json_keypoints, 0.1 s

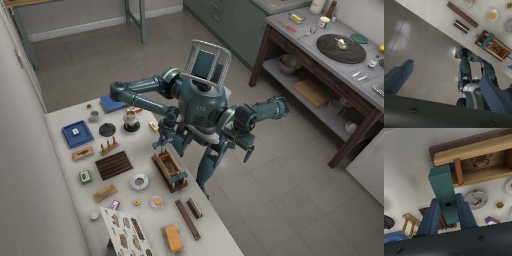R 285 -49 183, 24 -9 -97, 33 94 0, 27. L 326 373 550, 0 0 -100, 0 -100 0, 110. Base. Camera 981 613 1449, -53 -37 -76, -64 76 9
{"right": {"points": [255.6, -38.9, 299.0, 276.8, -71.4, 183.1, 292.4, -27.2, 183.0]}, "left": {"points": [326.3, 373.1, 669.8, 326.4, 308.1, 549.8, 326.3, 438.1, 549.8]}, "base": [0.0, 0.0, 0.000]}

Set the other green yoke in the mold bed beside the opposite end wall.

{"right": {"points": [255.9, -39.6, 297.2, 279.1, -66.3, 181.2, 290.7, -33.3, 181.2]}, "left": {"points": [326.3, 372.8, 669.8, 326.5, 307.8, 549.9, 326.3, 437.8, 549.8]}, "base": [0.1, 0.2, 0.000]}
